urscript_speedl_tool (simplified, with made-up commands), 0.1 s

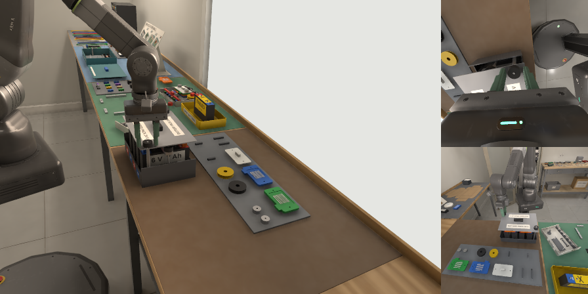R -178 432 797, 1 100 0, -95 1 -33, 37. Base. Camera 1433, 4 48 88, 100 -8 0

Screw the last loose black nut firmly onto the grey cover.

speedl(in_tool([0.003, 0.003, 0.010, 0.03, 0.02, -0.22]), a=5)
rq_move(255)
set_base([0.000, 0.000, 0.00])
